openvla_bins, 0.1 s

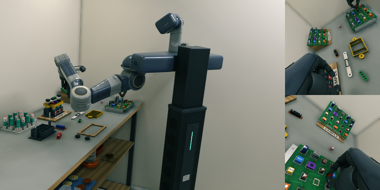R -138 -4 2097, -9 96 27, -91 -18 37, 0, tips 15 38 124, 16 58 125, 6 44 64, -10 41 57, -22 41 51. L -409 -3 1728, -8 96 26, -2 26 -97, 11, tips 15 -28 124, 15 -65 125, 6 -43 74, -10 -40 66, -21 -39 59. Base. Camera 650, 9 -96 -26

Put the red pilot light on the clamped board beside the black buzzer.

138 135 136 129 123 126 1 128 128 128 128 128 128 128 128 128 128 128 128 128 128 128 128 128 128 128 128 128 27 128 128 128 128 128 128 128 128 128 128 128 128 128 128 128 128 128 128
